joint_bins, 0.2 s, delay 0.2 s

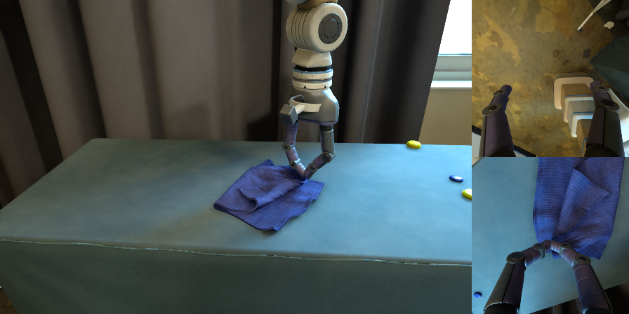R joints 55 89 -85 72 -59 9 62, 205 -670 43, 0 0 -100, 97 23 0, 0, tips 0 -5 145, 0 4 146. L joints 84 -6 -9 12 60 -100 37, 559 279 223, 0 0 -100, 0 -100 0, 126, tips 0 75 146, 0 -74 147. Torso joints 510. Camera -123 -257 320, 71 -56 -44, -63 -78 -3

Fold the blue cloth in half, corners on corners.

131 132 132 142 123 123 117 0 128 123 132 128 133 134 128 128 128 128 128 128 128 255 128 128 128 128 128 128 128
